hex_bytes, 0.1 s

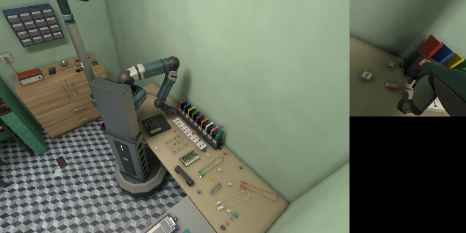R -16 1218 1175, -3 99 13, 97 0 23, 14, tips 17 26 106, 18 67 108, 7 44 74. Base. Camera 1249, 1 73 69, 100 -1 0

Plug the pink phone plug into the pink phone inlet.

85880885081C78B701E998018167FF8017E87FE800800800800800800
